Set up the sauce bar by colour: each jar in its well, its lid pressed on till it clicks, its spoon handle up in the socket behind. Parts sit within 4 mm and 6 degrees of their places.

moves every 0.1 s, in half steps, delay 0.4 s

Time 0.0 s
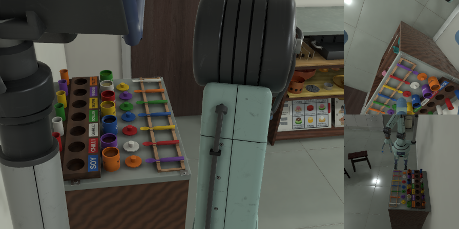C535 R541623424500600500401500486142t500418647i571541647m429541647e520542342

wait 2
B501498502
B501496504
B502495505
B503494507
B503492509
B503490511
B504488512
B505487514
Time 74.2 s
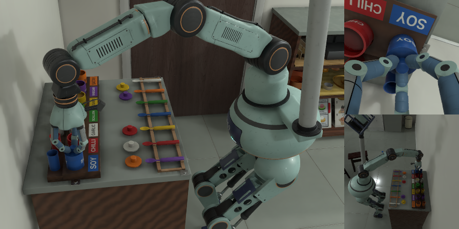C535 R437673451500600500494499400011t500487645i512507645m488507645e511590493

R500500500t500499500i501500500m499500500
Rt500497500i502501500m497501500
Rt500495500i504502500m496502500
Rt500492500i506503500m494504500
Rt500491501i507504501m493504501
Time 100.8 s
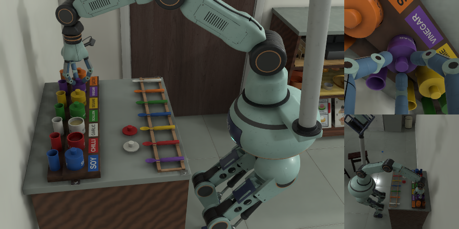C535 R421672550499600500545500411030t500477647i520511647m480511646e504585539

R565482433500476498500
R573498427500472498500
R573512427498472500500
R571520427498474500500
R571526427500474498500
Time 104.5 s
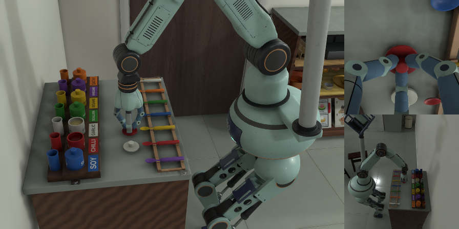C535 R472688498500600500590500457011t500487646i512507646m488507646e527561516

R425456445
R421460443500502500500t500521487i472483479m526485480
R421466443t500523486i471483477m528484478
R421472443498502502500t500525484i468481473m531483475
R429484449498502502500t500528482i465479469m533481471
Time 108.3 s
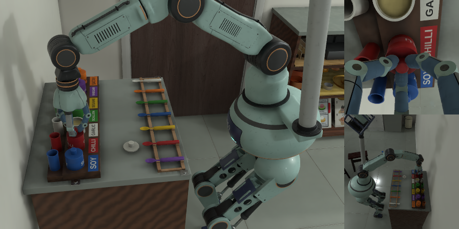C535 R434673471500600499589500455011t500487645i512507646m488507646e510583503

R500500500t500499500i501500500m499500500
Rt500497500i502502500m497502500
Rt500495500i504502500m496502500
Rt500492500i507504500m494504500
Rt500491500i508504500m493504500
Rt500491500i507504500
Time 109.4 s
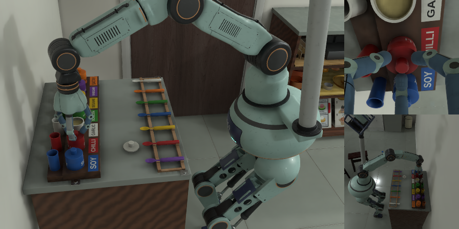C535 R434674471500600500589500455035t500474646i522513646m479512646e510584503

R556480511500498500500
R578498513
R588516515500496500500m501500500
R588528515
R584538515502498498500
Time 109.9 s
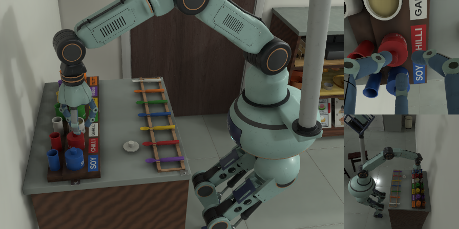C535 R441667472500600499589500455031t500477647i521512647m479512647e516574505

R582544515502496498500
R576546513
R566546511500498500500
R542534508
R518520504
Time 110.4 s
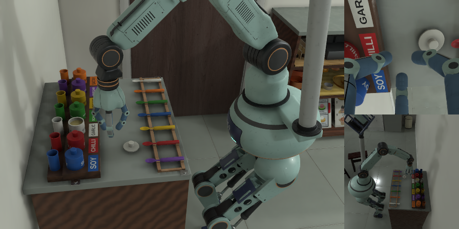C535 R465676476499600500591501458031t500477647i521512647m480512647e528562508

R504508500
hold
R500500500
hold
R500502500
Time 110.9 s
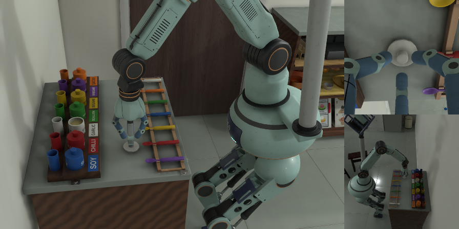C535 R475683478499600500591501459031t500477647i521512647m480512647e530560508

R500510500
R500518502
R500522502
R500522500t500506500i495497500m505497500
R500514500
R500508500t500506500i495497500m505497500
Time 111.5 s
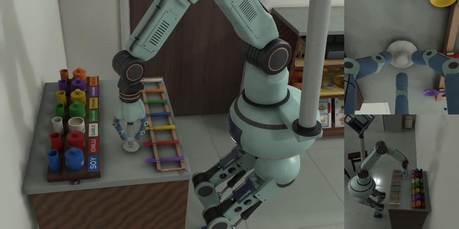C535 R475686478500600500591500459031t500477647i521512647m480512647e529561508

Rt500506500i495497500m505497500
R500506500t500506500i495497500m505497500
Rt500506500i495497500m505497500
Rt500502499i498499499m502498499
R502506500500500498500t500513493i485491490m515490490
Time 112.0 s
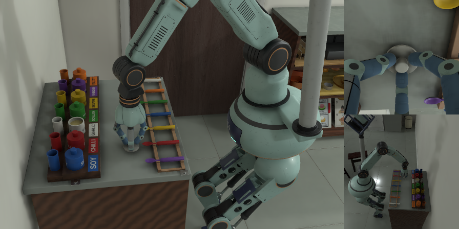C535 R475688478499600500591501459017t500485647i515509647m486509647e527563507

Rt500523485i472484478m528483478
R500506500t500530479i465480469m535479468
R500504500t500529480i466480470m534480469
R498496500t500528481m534480470
R492484502
R472464508
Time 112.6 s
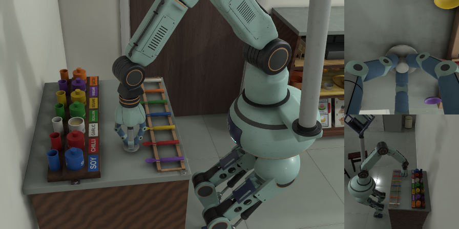C535 R475689478500600500591500459011t500488646i512508646m488507646e527563507

R450450515
R430446519500502500500
R418450523500504500500
R412454525500504500500
R410460525
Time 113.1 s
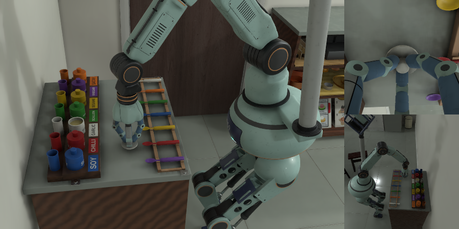C535 R469682480500600500591500459011t500488646i512508646m488507646e528562509

R406466525500502502500
R408474525500504502500
R418484523
R432496519500502500500
R460506512
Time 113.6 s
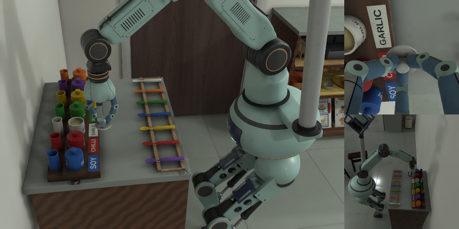C535 R448671485500600500590500457011t500488646i512508646m488507646e519569512

R484510504
R496506500
hold
hold
hold
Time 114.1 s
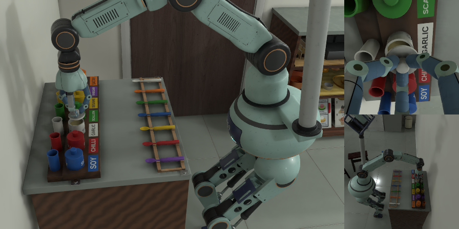C535 R430669490500600499589499455011t500488646i512508646m488507646e510579512

R500510498
R500518498
R500520500
R500518500
R500522500
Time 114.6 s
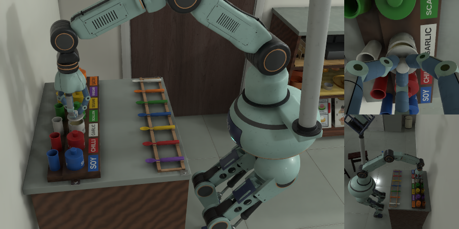C535 R430670490500600500589500455011t500488646i512508646m488507646e510580512

R500524500
R500524500
R502530500
R500534500
hold
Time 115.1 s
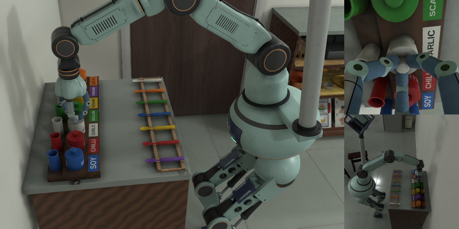C535 R430674490499600499589500455011t500488646i512508646m489508646e509581512

R500522500
R500508500
R502496500
R502484500
R500482500
hold
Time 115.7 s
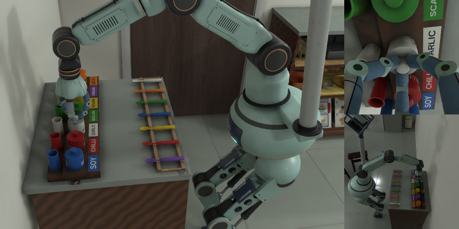C535 R430674490499600499589500455011t500488645i512508645m489508646e509581512

hold
hold
R500506500
R500512500
R500512500
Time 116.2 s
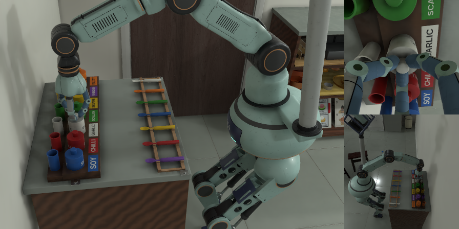C535 R430672490500600500589500455011t500488646i512508646m489508646e509580512

R500510500t500522487i473484480m527484480
R500504500t500508496i490494495m510494495
R500500500t500499500i501500500m499500500
Rt500497500i502501500m497501500
R500502500t500495500i504502500m496502500
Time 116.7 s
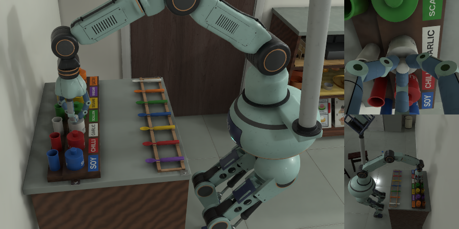C535 R430674490500600500589500455011t500488646i512508646m489508646e509581512

Rt500491500i507504500m493504500
Rt500490500i508504500m492504500
Rt500490501i508504501m492504501
R500496500t500493501
R500482500t500499501i504502501m496502501
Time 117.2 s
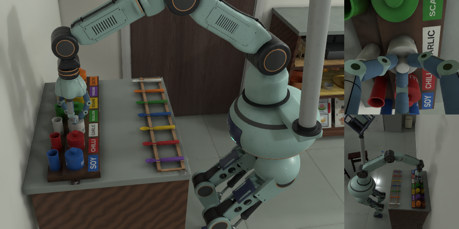C535 R430674490500600500589500455018t500484646i515509646m486509646e509581512

R500466500t500503500i499500500m500499500
R500458500i497498500m502498500
R500464500m503498500
R500482500
hold
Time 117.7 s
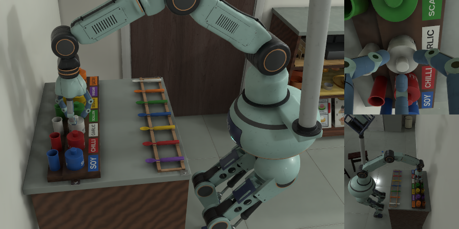C535 R430671490500600500589500455037t500474647i524513647m477513647e510580512

R500500500
hold
B497500500
B486500500
B471501500
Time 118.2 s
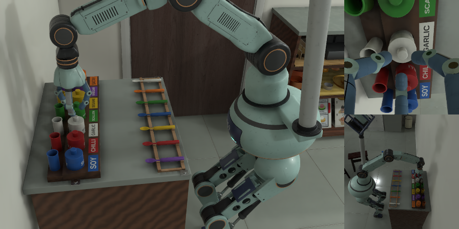C535 R430665490500600500589500455031t500477647i520512647m480511647e511578513

B457501500
B451501500
B453501500
B464501500
B481501500
hold
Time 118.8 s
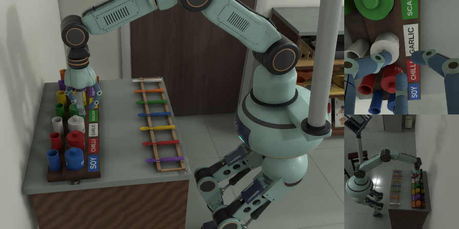C535 R447665493500600500589500455031t500477647i520511647m480511647e527578515

hold
hold
hold
hold
hold
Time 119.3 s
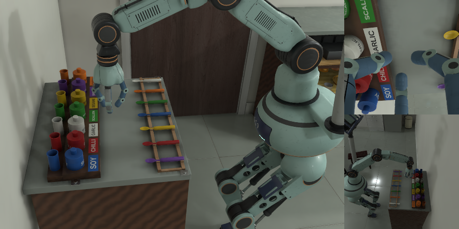C535 R457665494500600500589500455031t500477647i520511647m480511647e537578517

R498502500500502500500t500501500i499500500m501500500
R500502502500510502500t500503499i496498499m504498499
R502504506500522504500t500507497i491495496m509495496
R502510510498538508500t500501500i499500500m501500500
R502516512496554510500i502501501m498501501
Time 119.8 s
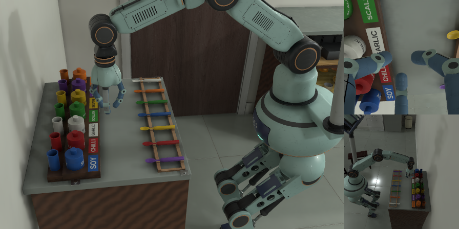C535 R456665494500600500589500455031t500477647i520511647m480511647e537578517

R506520516494566512500t500497502
R510524518490576514500t500498501
R512524520488578514500
R514524520486578514500
R518524520484578514500
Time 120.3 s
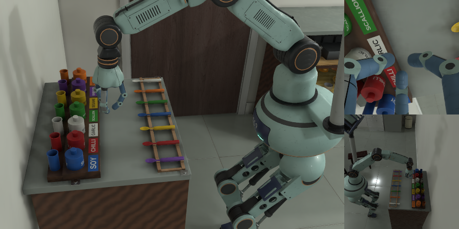C535 R457669497492600498563504422026t500479646i518510646m482510646e540574518

R520524520482576512500
R524522522480576512500
R526520522478576512500
R530518522474576510500
R532516522472574510500
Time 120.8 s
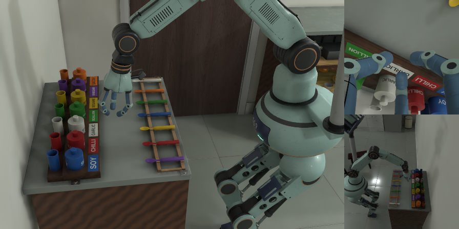C535 R461676502477597496495494400027t500478647i519511647m481511647e546567521

R534516524470574510500
R536514524468572510500
R540512524466572510500
R542508522464570508500
R544508522462568508500
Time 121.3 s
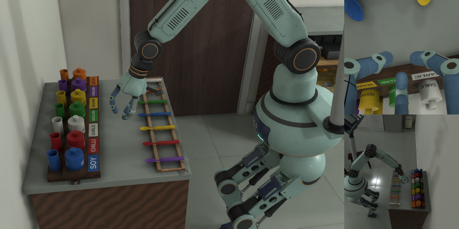C535 R468680508464593494438471427027t500478647i519511647m481511647e552561524

R546508522460568508500
R550504523458568508500
R554502521454566508500
R556502521452566508500
R554502521454562506500
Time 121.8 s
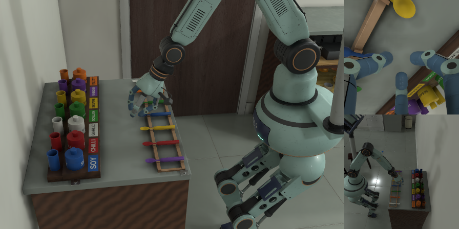C535 R479683514450587492414450493027t500478647i519511647m481511647e558556527

R550502519456556506500
R544504516462546504500
R528508510476528502500
R514508504488514502500
R504506500496506500500
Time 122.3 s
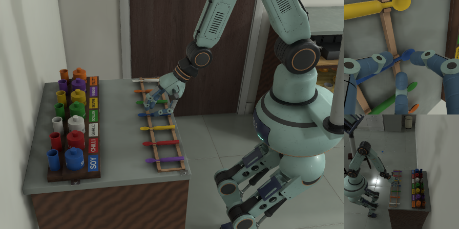C535 R493683520438578490435457562027t500478647i519511647m481511647e563553529

R500502500
hold
hold
R500510500
R500520500
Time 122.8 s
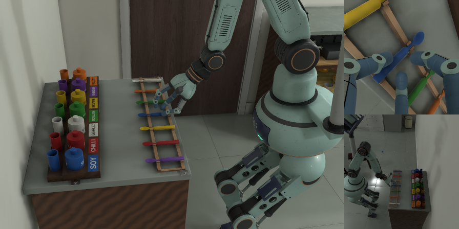C535 R498684522435575490450467580027t500478647i519511647m481511647e562553529

R500524498
R500522498
R500516500
R500510500
hold
